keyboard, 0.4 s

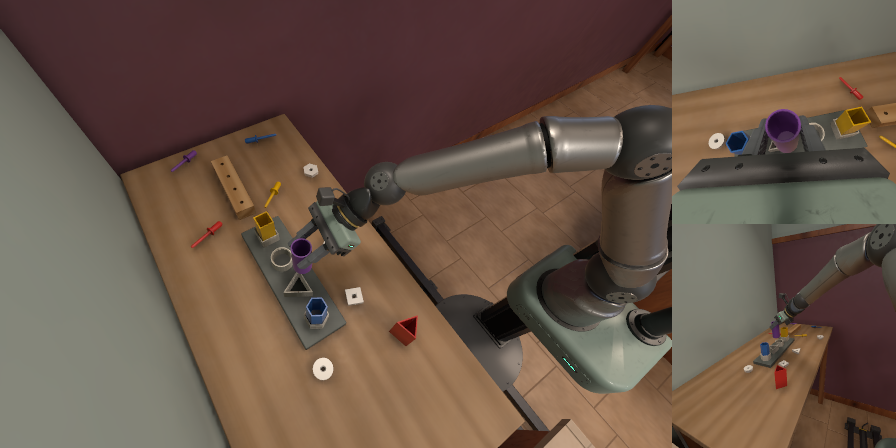R -36 608 290, -69 65 -32, -42 0 91, 42. Base. Camera 788, 5 86 51, 100 -6 0

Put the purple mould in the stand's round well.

> a47 f28 w40 e6 x8
